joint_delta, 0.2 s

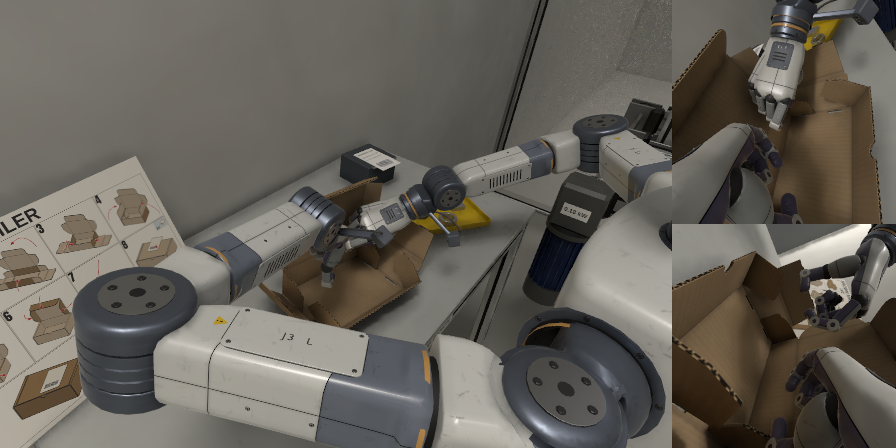R joints 84 49 -105 107 75 -15 -34, 568 -81 62, 55 16 -82, 1 98 20, 18, tips 16 24 107, 17 70 108, 6 44 75, -10 40 66, -22 39 59. L joints 94 41 -103 114 74 -44 25, 502 45 101, 1 -2 -100, -58 81 -2, 18, tips 17 -23 107, 17 -70 108, 6 -44 74, -10 -40 66, -22 -39 59. Torso joints 687. Base. Camera 32 507 675, 59 -57 -57, -66 -75 7

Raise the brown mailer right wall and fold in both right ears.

R496497493490515510484502t503499501i500500500m500500500r500500500l500500500 L476544514494659557237499t500500500i500502499m500500500r500500501l500500501
